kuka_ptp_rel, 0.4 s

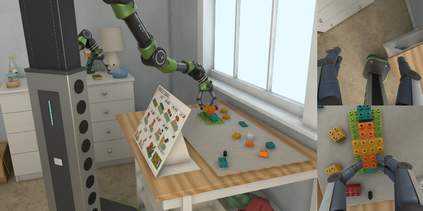R joints 17 27 50 -40 -59 -136, 570 -468 70, -27 -16 -95, -61 79 5, 25, tips 0 -22 144, 12 20 145, -12 20 145. L joints 8 -2 122 37 -104 103, 474 222 256, 19 9 -98, 19 -98 -6, 126, tips 0 75 145, 12 -74 147, -12 -74 147. Torso joints 732. Base. Camera -1102 -1009 634, 85 44 -30, 45 -89 -4

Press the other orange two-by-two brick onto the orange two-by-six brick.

R: PTP_REL {A1 -0.12, A2 0.40, A3 -0.85, A4 -0.21, A5 0.22, A6 0.41}
R: GRIP(10.3)
R: SET_thumb({thumb_x 0.0, thumb_y 4.7, thumb_z -4.0})
R: SET_index({index_x 0.0, index_y -0.8, index_z 0.1})
R: SET_middle({middle_x 0.0, middle_y 0.3, middle_z 1.0})
L: PTP_REL {A1 -0.03, A2 0.21, A3 -0.23, A4 -0.01, A5 -0.03, A6 0.05}
